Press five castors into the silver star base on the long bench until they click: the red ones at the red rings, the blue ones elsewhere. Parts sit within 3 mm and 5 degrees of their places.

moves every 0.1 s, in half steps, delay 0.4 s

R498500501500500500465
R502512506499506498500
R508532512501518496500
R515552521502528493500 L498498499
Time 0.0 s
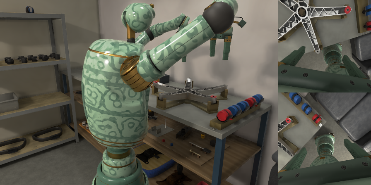C517 R584530483499600500511501401110e557492418 L559546563499600500512500401110e513507617

R518566524501534489500
R519572528499538490500
R519572528499538490500
R519572528499538490500
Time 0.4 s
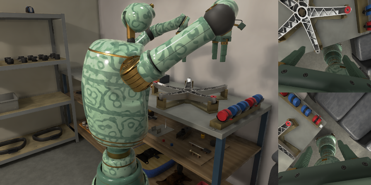C517 R585535484501600500503500400075e558493419 L559546563499600500512500401110e513507617

R520572525498538488500 L500500500
R520572525498538488500
R518572526497538490500
R516572526497538490500
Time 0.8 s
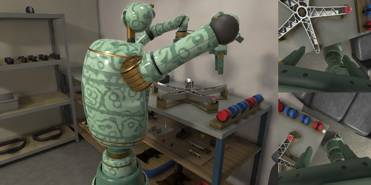C517 R590550490508600498477500403075e563500422 L559546563499600500512500401110e513507617

R518572526495538491500
R518572524495538491500
R517572522493538492500
R514566519496534493500
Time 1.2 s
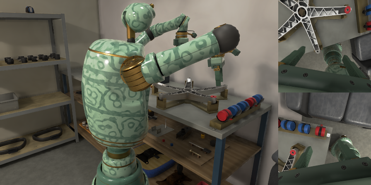C517 R594565495514599492451500413075e568508429 L559546563499600500512500401110e513507617

R508558514496526495500
R504540507497516497500
hold
hold
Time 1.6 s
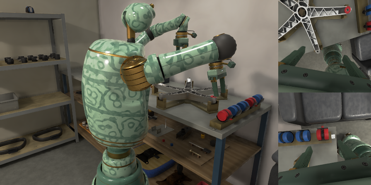C517 R598580500516597483429499430075e571515439 L559546563499600500512500401110e513507617

hold
hold
hold
hold
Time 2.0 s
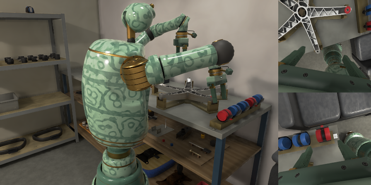C517 R599588501516597479422499437075e572521445 L559546563499600500512500401110e513507617

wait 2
R505526494
R511556488
R514580483
R512586486
R507574489e506554494
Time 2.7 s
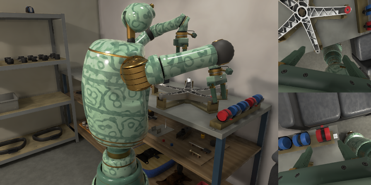C517 R599587501516597480422500437075e572521445 L559546563499600500512500401110e513507617

R504552493
R503532495
R501516498
hold
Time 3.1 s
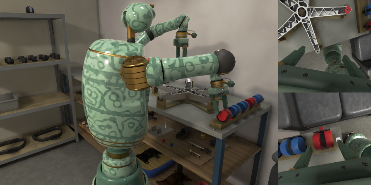C517 R602604498516597479422499437075e573529444 L559546563499600500512500401110e513507617

R500502500
R500500500502500499460
R498500499502500499460
R498498499500500500460
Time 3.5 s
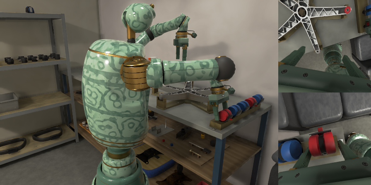C517 R603610498516597480422499437075e574536443 L559546563499600500512500401110e513507617

R498498499500500500460
R498498499500500500490
R498498499500500500490
R498498499498500501490
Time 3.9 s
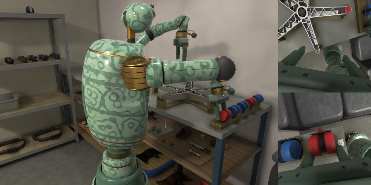C517 R603610498516597480422500437052e574536443 L559546563499600500512500401110e513507617

hold
hold
hold
hold
R498484499
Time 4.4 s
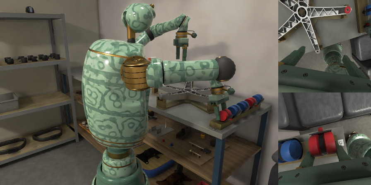C517 R603610498516597480422500437052e574536443 L559546563499600500512500401110e513507617

R498468499
R499442498
R499424498
R500410500
R498408501
R498416501
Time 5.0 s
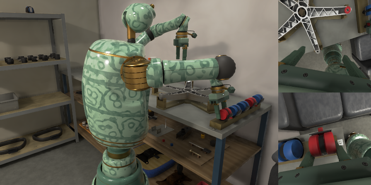C517 R603608498516597480422500437052e574534443 L559546563499600500512500401110e513507617

R500432500
R500460500
hold
hold
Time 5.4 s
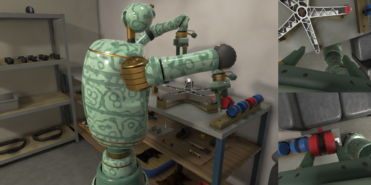C517 R603591498516597480422500437052e573523442 L559546563499600500512500401110e513507617

hold
hold
hold
B500500504
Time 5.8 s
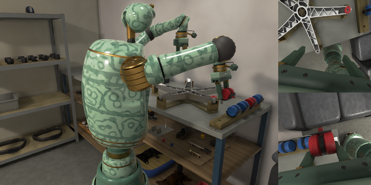C517 R603582498516597480422500437052e571517442 L559546563499600500512500401110e514507617

B501499512
B502498522
B503497531
B504496539
B505496547
B505495554
